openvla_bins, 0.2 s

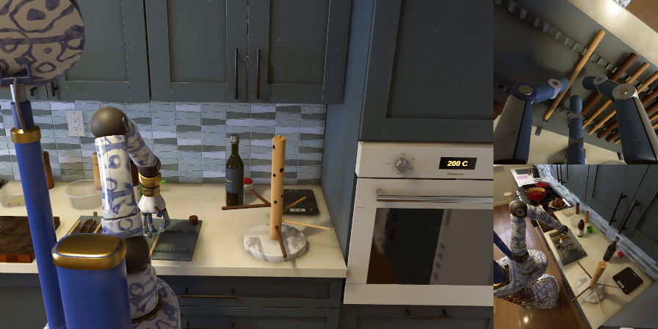R -323 233 1630, -2 92 39, -100 -3 4, 22, tips 0 -19 147, 17 9 147, -16 10 147. Base. Camera 906, 1 -92 -38

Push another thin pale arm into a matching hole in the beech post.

128 136 145 128 128 128 40 128 128 128 128 128 128 128 128 128 128 128 128
